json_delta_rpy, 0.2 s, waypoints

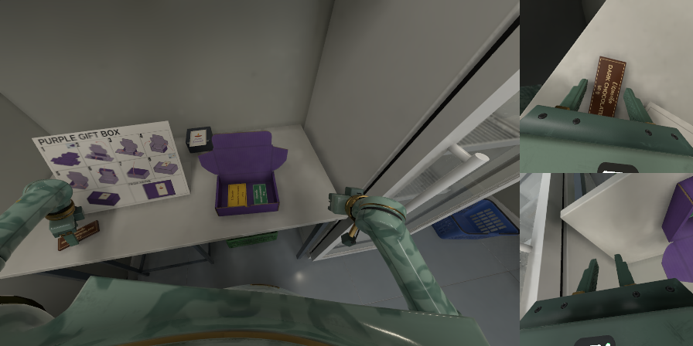R 409 -217 1011, 67 1 -75, 0 100 1, 30. L 257 675 887, -25 28 -93, 76 65 0, 66. Base. Head 5 52. Camera 106 7 1493, 62 6 -78, 9 -100 0

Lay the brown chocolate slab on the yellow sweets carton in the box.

{"right": {"position": {"x": -0.1, "y": 1.0, "z": 0.2}, "rotation": {"roll": -0.1, "pitch": 0.0, "yaw": 0.2}}, "left": {"position": {"x": -0.2, "y": 2.0, "z": -4.0}, "rotation": {"roll": 0.1, "pitch": -0.2, "yaw": 0.1}, "grip": 0.57}, "base": {"forward": 0.1, "left": 0.1, "turn_left": 0.0}, "head": {"pan": 0.1, "tilt": 0.0}}
